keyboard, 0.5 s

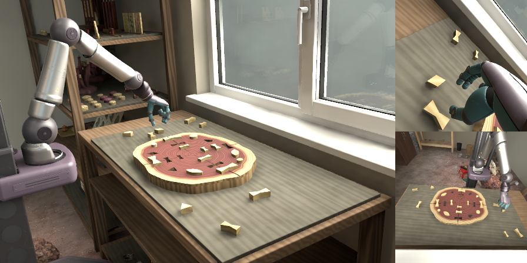R -205 497 1676, 0 100 -2, 77 1 63, 42, tips 15 18 124, 24 76 125, 6 76 125, -10 40 67, -22 39 60. Base. Camera 582, -2 31 95, 100 6 0

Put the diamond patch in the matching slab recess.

> a4 f20 w30 i1 q2 ring 0 0 -1
